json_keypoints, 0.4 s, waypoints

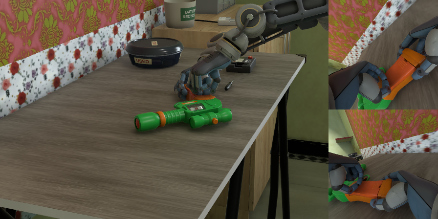R 860 -171 22, -26 85 -46, 96 30 0, 42, tips 12 13 104, 20 67 106, 5 68 105, -8 36 47. L 835 -108 33, 6 3 -100, -89 -45 -7, 0, tips 14 -31 89, 16 -44 91, 5 -37 57, -9 -34 51. Camera 664 1171 446, 19 -93 -33, -98 -20 -2
{"right": {"points": [891.9, -272.6, 76.7, 830.9, -179.7, 21.9, 890.1, -161.4, 22.0], "thumb": [12.3, 12.7, 104.2], "index": [19.6, 66.9, 105.5], "middle": [5.0, 67.6, 105.0], "ring": [-8.3, 36.1, 47.2]}, "left": {"points": [827.7, -111.4, 152.9, 826.4, -112.2, 32.5, 844.1, -103.2, 33.9], "thumb": [14.4, -31.5, 89.1], "index": [16.4, -44.2, 90.5], "middle": [5.4, -36.6, 57.4], "ring": [-8.5, -34.1, 51.4]}}

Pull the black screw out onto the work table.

{"right": {"points": [892.0, -272.5, 76.7, 838.3, -177.3, 21.9, 883.0, -163.5, 22.0], "thumb": [12.6, 31.7, 100.3], "index": [18.6, 59.1, 104.7], "middle": [5.2, 58.6, 102.9], "ring": [-8.3, 35.4, 47.8]}, "left": {"points": [828.8, -113.4, 159.2, 827.1, -114.1, 38.8, 845.1, -105.0, 40.2], "thumb": [15.0, -33.3, 88.4], "index": [16.7, -41.8, 89.6], "middle": [5.4, -37.6, 53.9], "ring": [-8.5, -35.1, 48.4]}}
